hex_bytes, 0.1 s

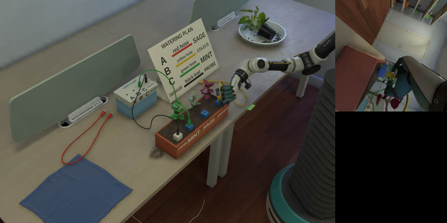R 226 1163 1364, -93 33 -16, 18 1 -98, 16, tips 17 25 106, 17 69 108, 7 44 70, -10 40 62, -22 40 55. Base. Camera 1296, 0 68 74, 100 0 0

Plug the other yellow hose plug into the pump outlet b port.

82A80475E800800800D61800800800800800800800800800800800800800800800800800800
